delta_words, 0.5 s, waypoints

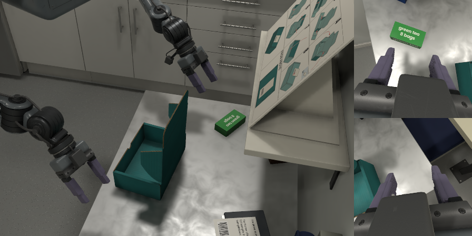R -208 831 627, 53 76 -37, -58 0 -82, 66. L 111 831 1075, 53 76 -37, -58 1 -82, 66. Base. Camera 990, 1 68 73, 100 -1 0

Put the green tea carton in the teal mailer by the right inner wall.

R left 2 down 1 away 1 tipaway 0 L left 3 tipaway 0 B529508479
